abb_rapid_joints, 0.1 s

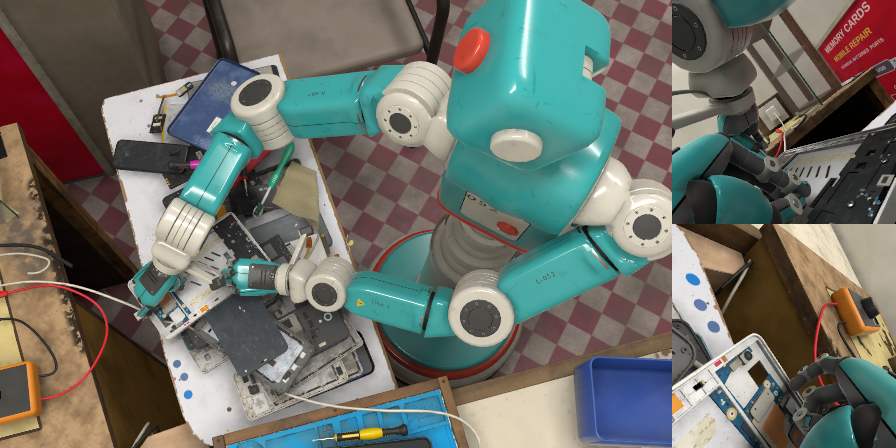R joints 30 62 -15 91 47 -64 29, 399 -349 46, 0 0 -100, 95 -30 0, 31, tips 10 3 72, 10 59 72, 4 28 49, -6 27 43, -14 26 39. L joints 61 -23 -87 53 9 -11 62, 308 -295 53, 3 -66 -75, -52 63 -58, 0, tips 8 -29 80, 14 -32 82, 2 -34 84, -9 -36 81, -18 -30 72. Torso joints 233. Camera 494 -10 1019, -31 -18 -93, -51 86 0
T_ROB_R: MoveAbsJ [29.8,61.8,-15.5,91.0,46.9,-64.5,28.6], vmax, fine, tool0;
T_ROB_R: g_MoveTo 31.2;
T_ROB_R: Set_thumb [9.8,2.5,72.3];
T_ROB_R: Set_index [10.4,58.7,72.4];
T_ROB_R: Set_middle [4.3,28.4,48.7];
T_ROB_R: Set_ring [-6.5,26.6,43.3];
T_ROB_R: Set_little [-14.4,26.0,38.8];
T_ROB_L: MoveAbsJ [60.7,-22.7,-86.5,53.4,9.4,-11.2,62.4], vmax, fine, tool0;
T_ROB_L: g_MoveTo 0.0;
T_ROB_L: Set_thumb [8.0,-29.5,80.2];
T_ROB_L: Set_index [14.4,-31.5,82.4];
T_ROB_L: Set_middle [2.0,-33.7,83.6];
T_ROB_L: Set_ring [-8.7,-35.8,80.9];
T_ROB_L: Set_little [-17.6,-29.9,72.3];
Set_torso [232.5];

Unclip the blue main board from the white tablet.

T_ROB_R: MoveAbsJ [29.6,61.7,-15.5,91.0,46.8,-64.3,28.7], vmax, fine, tool0;
T_ROB_R: g_MoveTo 31.8;
T_ROB_R: Set_thumb [9.3,1.9,72.7];
T_ROB_R: Set_index [9.4,59.7,72.4];
T_ROB_R: Set_middle [4.3,28.2,48.1];
T_ROB_R: Set_ring [-6.5,26.5,43.2];
T_ROB_R: Set_little [-14.2,26.0,38.8];
T_ROB_L: MoveAbsJ [60.5,-23.1,-86.9,52.0,9.7,-10.6,62.5], vmax, fine, tool0;
T_ROB_L: g_MoveTo 0.1;
T_ROB_L: Set_thumb [8.7,-32.0,79.1];
T_ROB_L: Set_index [13.7,-29.4,81.5];
T_ROB_L: Set_middle [2.6,-28.9,81.8];
T_ROB_L: Set_ring [-8.2,-32.9,80.4];
T_ROB_L: Set_little [-17.8,-29.8,72.3];
